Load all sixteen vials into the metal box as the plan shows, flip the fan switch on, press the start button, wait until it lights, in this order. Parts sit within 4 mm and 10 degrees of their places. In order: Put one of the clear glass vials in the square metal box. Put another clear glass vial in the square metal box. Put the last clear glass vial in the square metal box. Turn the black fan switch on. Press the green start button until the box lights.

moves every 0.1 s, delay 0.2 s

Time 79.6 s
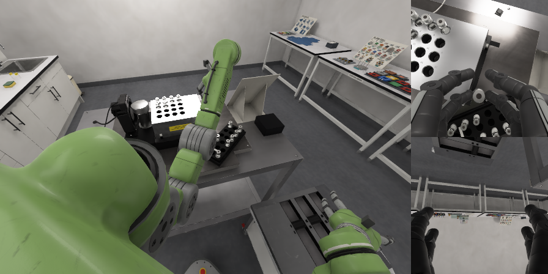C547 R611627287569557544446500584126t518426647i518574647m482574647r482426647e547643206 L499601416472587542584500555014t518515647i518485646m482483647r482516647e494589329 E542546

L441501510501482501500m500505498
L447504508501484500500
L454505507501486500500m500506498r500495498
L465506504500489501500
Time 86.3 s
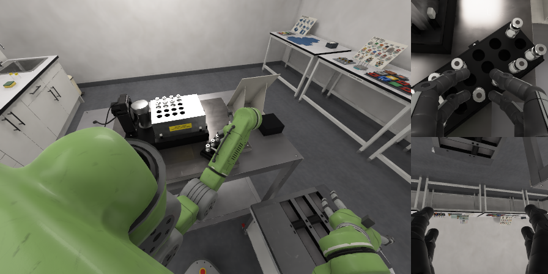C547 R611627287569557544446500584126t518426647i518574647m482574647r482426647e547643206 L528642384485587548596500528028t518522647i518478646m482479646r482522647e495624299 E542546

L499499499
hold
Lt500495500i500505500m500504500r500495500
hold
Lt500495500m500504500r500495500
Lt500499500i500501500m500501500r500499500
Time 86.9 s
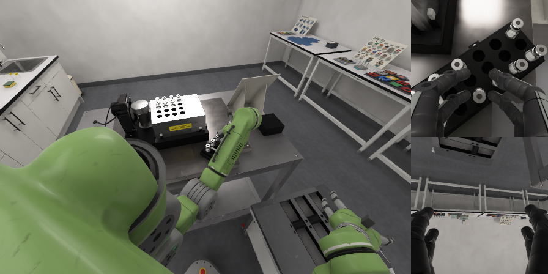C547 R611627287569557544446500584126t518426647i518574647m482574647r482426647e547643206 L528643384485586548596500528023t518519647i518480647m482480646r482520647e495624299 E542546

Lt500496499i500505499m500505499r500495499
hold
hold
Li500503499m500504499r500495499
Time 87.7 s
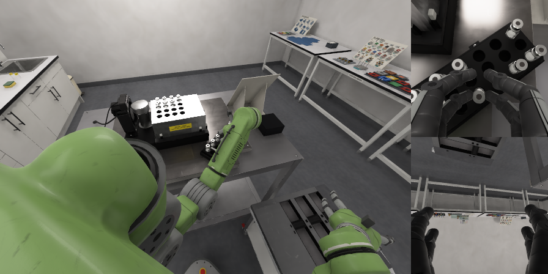C547 R611627287569557544446500584126t518426647i518574647m482574647r482426647e547643206 L527642384485587548596500528009t518513646i518488645m482483646r482516647e495624299 E542546

L498464500m500503500
L495453502500498500500m500504500
L489446507500496500500r500497499
L479445513500493500500m500504499
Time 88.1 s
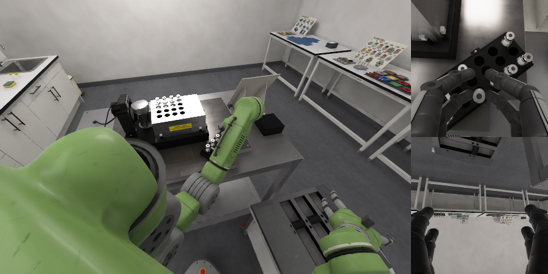C547 R611627287569557544446500584126t518426647i518574647m482574647r482426647e547643206 L527630384485586548596500529014t518515647i518485646m482483647r482517647e497618301 E542546

L469451520500489500500r500496499
L461458526500486500500m500504498
L455468530500485500500
L451476532500484500500m500504498r500495499
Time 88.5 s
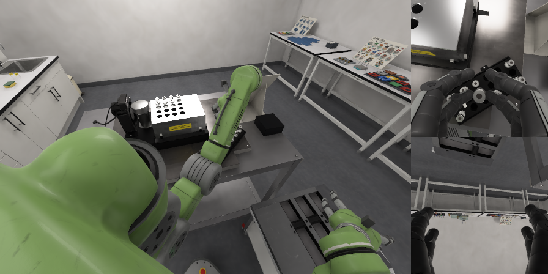C547 R611627287569557544446500584126t518426647i518574647m482574647r482426647e547643207 L517608391480587546592500540014t518515647i518485646m482484648r482517647e498603309 E542546

L449484533501482500500
L448490534501482500500m500505498r500495498
L448495534501482500500r500495498
L447499534501482500500r500494498
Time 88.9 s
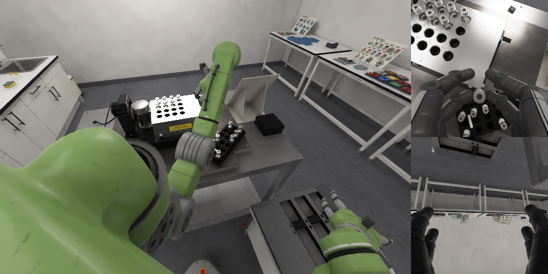C547 R611627287569557544446500584126t518426647i518574647m482574647r482426647e547643206 L496600405469587539579500562014t518515647i518485646m482484647r482516647e494591320 E542546

L451503532501483500500
L457506528501485500500r500494498
L466507522502488501500
L475507515502491501500
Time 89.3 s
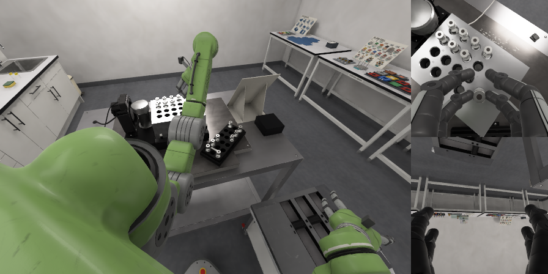C547 R611627287569557544446500584126t518426647i518574647m482574647r482426647e547643206 L475600419461587529561501580014t518515647i518485646m482484647r482516647e487585334 E542546

L484507509501494500500m500506499r500494498
L491508505501497500500r500493498
L495506502m500506498
L498503499
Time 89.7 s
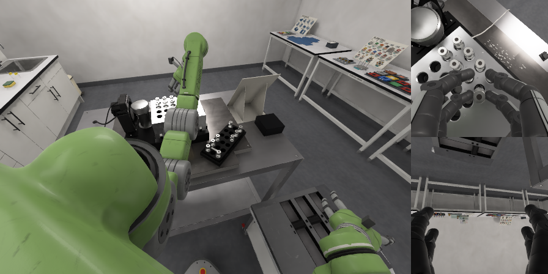C547 R611627286569557544446500584126t518426647i518574647m482574647r482426647e548643206 L465603425457587524550501586014t518515647i518485646m482484647r482516647e483583341 E542546

L500500498r500493497
Lm500507498
hold
hold
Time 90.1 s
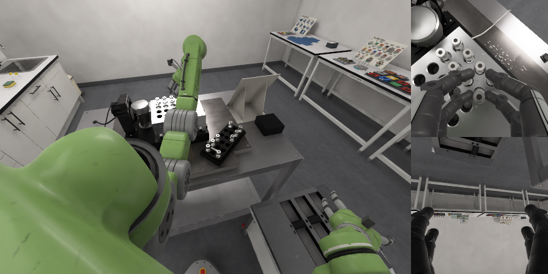C547 R611627286569557544446500584126t518426647i518574647m482574647r482426647e547643206 L464605426457587525550500587014t518515647i518485646m482484647r482515647e482585341 E542546

hold
L501498497m500508497
hold
Lr500493498
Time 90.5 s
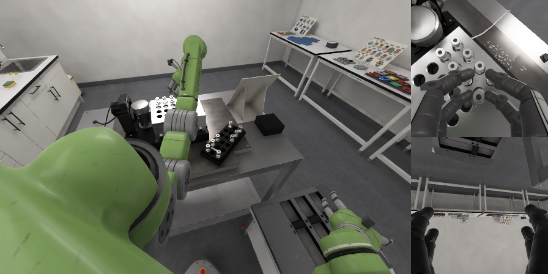C547 R611627287569557544446500584126t518426647i518574647m482574647r482426647e547643206 L464605426457587525550500587014t518515647i518485646m482484647r482515646e482585341 E542546

Lm500508497
hold
Lm500508497
hold
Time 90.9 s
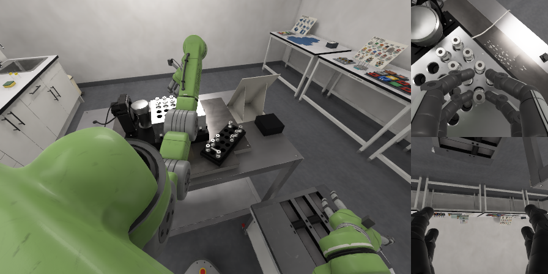C547 R611627287569557544446500584126t518426647i518574647m482574647r482426647e547643206 L464605426457587525550500586014t518515647i518485646m482484647r482516647e482585341 E542546

L500500498
L500503499
L500506499r500492498
L499510499
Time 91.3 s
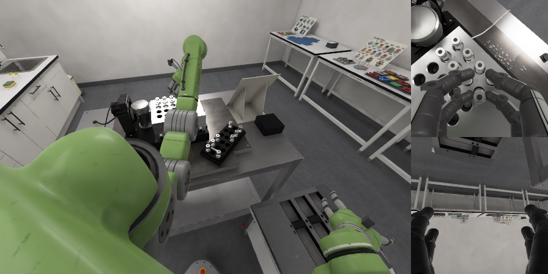C547 R611627287569557544446500584126t518426647i518574647m482574647r482426647e547643206 L464605426457587525550500587014t518515647i518485646m482485646r482516647e482585341 E542546

L499513498r500491497
L500512498r500491497
L501509498m500508497
hold
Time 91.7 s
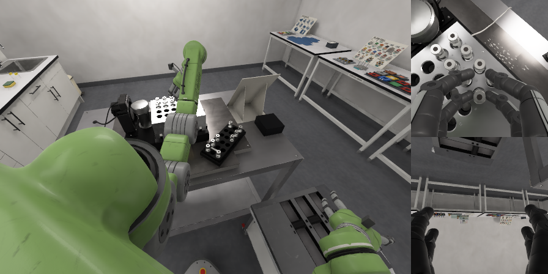C547 R611627287569557544446500584126t518426647i518574647m482574647r482426647e547643206 L464610426457587525550500587014t518515647i518485646m482485646r482516647e482588341 E542546

L500501498r500491497
hold
hold
L500498498t500503500i500496500m500505498r500494497
Lt500507500i500493500m500500498r500498497
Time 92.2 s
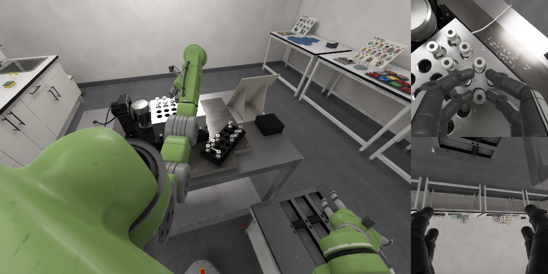C547 R611627287569557544446500584126t518426647i518574647m482574647r482426647e547643206 L464612426457587525550500586014t518515647i518485646m482485646r482516647e482590341 E542546

L500497498m500499498r500500497
L500496498m500498499r500501498
L500491498m500498499r500502499
L501485497m500497500r500503500
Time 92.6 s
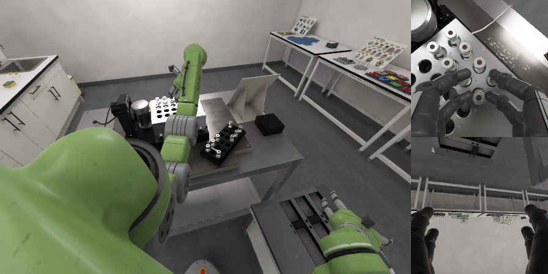C547 R611627287569557544446500584126t518426647i518574647m482574647r482426647e548643206 L464611426457587525550500587026t518521647i518479646m482483645r482516645e482590341 E542546

L505476493500502500500m500497501r500504501
L511471487500506500500m500497502r500504502
L521474477500511500500
L531482468500516500500
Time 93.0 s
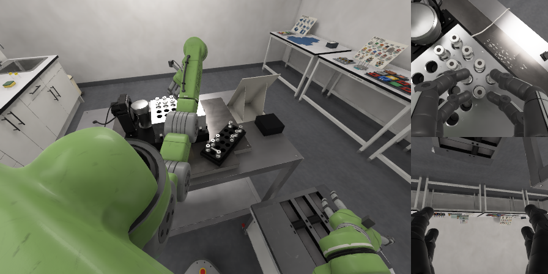C547 R611627286569557544446500584126t518426647i518574647m482574647r482426647e548643206 L465604425457587526552500585028t518522647i518478647m482480645r482520645e482586340 E542546

L539494461500520500500
L542505457500522500500
L543516456499522500500
L542523458499522501500
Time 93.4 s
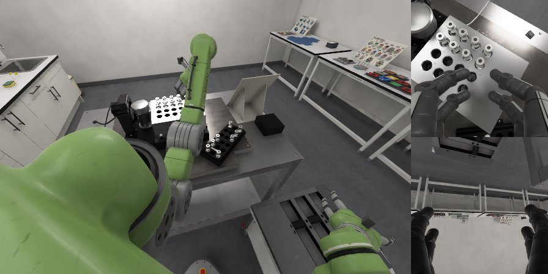C547 R611627286569557544447500585126t518426647i518574647m482574647r482426647e547643206 L479599412465586537572499570028t518522647i518478647m482478647r482522646e486589330 E542546

L540531460498521501500
L538537462498520500500
L534544466499518499500
L528549471499515500500
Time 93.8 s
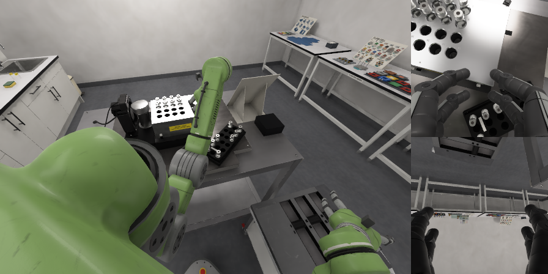C547 R611627287569557544446500584126t518426647i518574647m482574647r482426647e547643206 L497609396477586546590500544028t518522647i518478647m482478647r482522646e489602313 E542546

L521550478499511500500
L514547486499507500500
L506540492499504499500
L502530496
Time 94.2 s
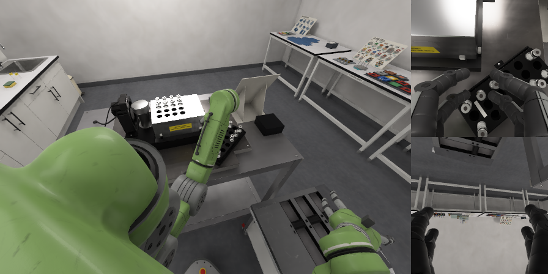C547 R611627287569557544446500584126t518426647i518574647m482574647r482426647e547643207 L508629386487586549597500526028t518522647i518478647m482478647r482522646e488618300 E542546

L500521498
L500513499
L499507499
hold
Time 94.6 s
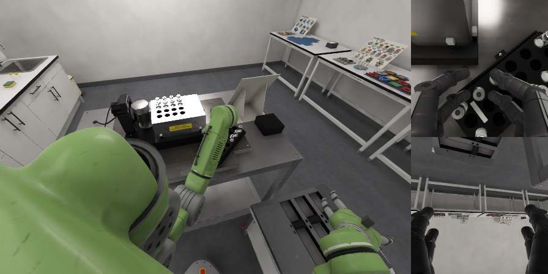C547 R611627287569557544446500584126t518426647i518574647m482574647r482426647e548643206 L509641384488587548597500524028t518522647i518478647m482478647r482522646e486625295 E542546

hold
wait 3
L499499500
hold
hold
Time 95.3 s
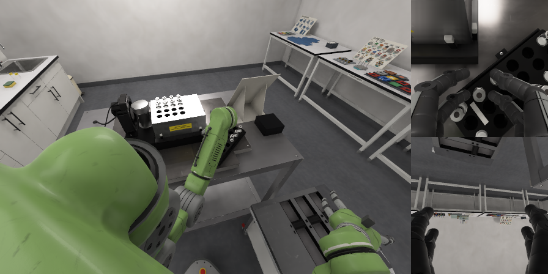C547 R611627287569557544446500584126t518426647i518574647m482574647r482426647e547643206 L509642384489587548597500524028t518522647i518478647m482478647r482522646e486626294 E542546

hold
Lt500495500i500505500m500505500r500496500
hold
Lt500495500m500505500r500496500
Lt500496500i500504500m500504500r500496500
Lt500496499i500505499m500506499r500495499
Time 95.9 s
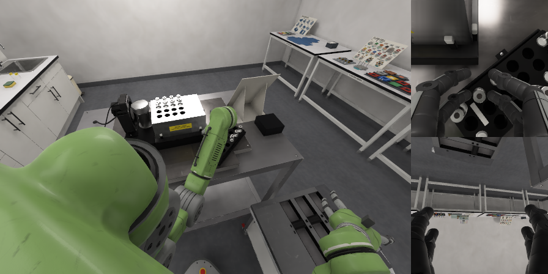C547 R611627287569557544446500584126t518426647i518574647m482574647r482426647e547643206 L509642385489587548597500524021t518519647i518481647m482481647r482519646e486626295 E542546

Lm500505498
L499496499t500500501i500501500m500501499r500498500
L499491499t500501501i500499501m500501500r500497501
L500483499m500501500r500497500
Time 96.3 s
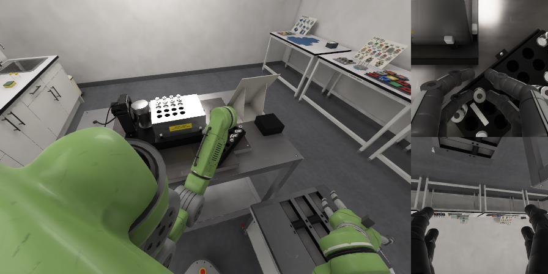C547 R611627287569557544446500584126t518426647i518574647m482574647r482426647e547643206 L509642385489587548597500524012t518514646i518486646m482484647r482517646e486626295 E542546

L500476499m500502500r500496500
L498466499r500496499
L495454500500499500500m500503499
L489447503500496500500m500504499
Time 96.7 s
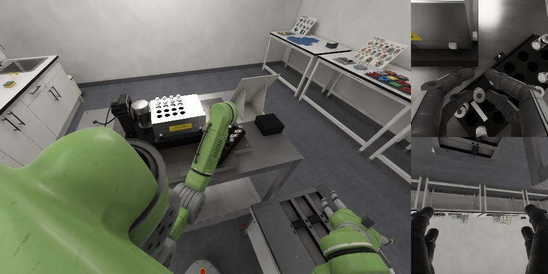C547 R611627287569557544446500584126t518426647i518574647m482574647r482426647e547643206 L509636385489587549597500523014t518515647i518485647m482483647r482517647e486623296 E542546

L479445507500492500500
L468450511500489500500m500505499r500496498
L458458515500486501500
L451467518500483501500m500505498e492474523
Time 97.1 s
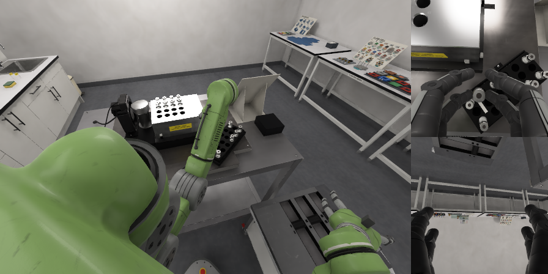C547 R611627287569557544446500584126t518426647i518574647m482574647r482426647e547643207 L504616387486587548596500529014t518515647i518485647m482483647r482516648e488610302 E542546

L446475519500482500500r500496498e489481525
Re501502502 L444483520501481500500m500506498e486483523
L442489520501480501500
L442494520501480501500m500506498
